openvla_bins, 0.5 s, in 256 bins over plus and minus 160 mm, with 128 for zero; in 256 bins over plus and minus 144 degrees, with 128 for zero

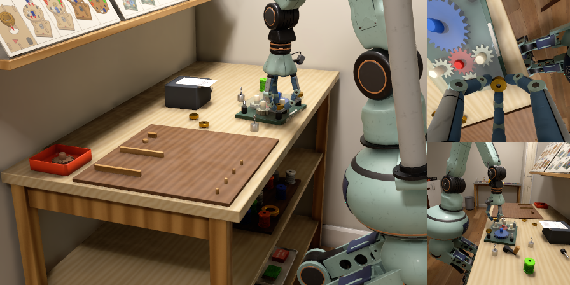R 187 -111 1667, 2 93 36, 22 35 -91, 28, tips 0 -22 147, 19 11 147, -19 11 147. Base. Camera 554, -1 -93 -36

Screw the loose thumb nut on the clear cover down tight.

128 128 128 128 143 134 17 128 137 123 115 121 121 140 121 121 128 128 128
